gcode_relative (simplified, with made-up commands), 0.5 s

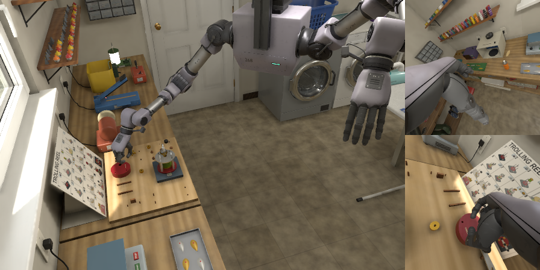R 477 -553 89, 0 0 -100, 100 -10 0, 10, tips 15 29 108, 22 64 110, 5 44 74, -11 40 66, -27 38 59. L 592 425 635, 0 0 -100, -100 0 0, 96, tips 15 12 123, 26 -105 124, 5 -106 125, -16 -106 122, -40 -102 103. Base. Camera 1357 447 1127, -69 -42 -59, -48 88 -7

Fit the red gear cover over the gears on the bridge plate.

T1 G91 G1 X14.0 Y-21.8 Z-22.7 A-0.1 B0.5 C4.6 S10.3
